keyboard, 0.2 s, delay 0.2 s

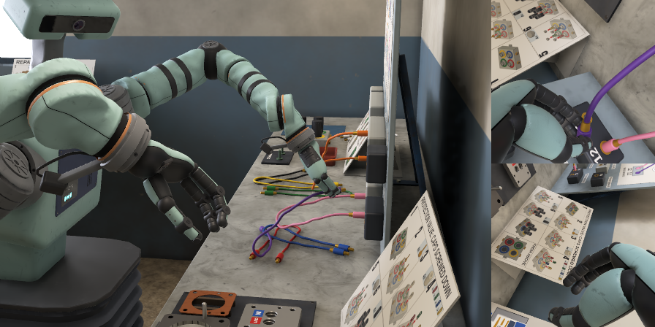R -50 272 690, 53 79 -31, 51 0 86, 27, tips 13 20 105, 18 59 106, 4 59 106. L 181 463 1387, 55 74 38, -23 -31 92, 8, tips 12 -29 104, 18 -50 105, 4 -48 105. Base. Camera 659, 0 28 96, 100 2 0

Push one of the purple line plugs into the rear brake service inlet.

L> d7 f21 s5 i2 e8 x8
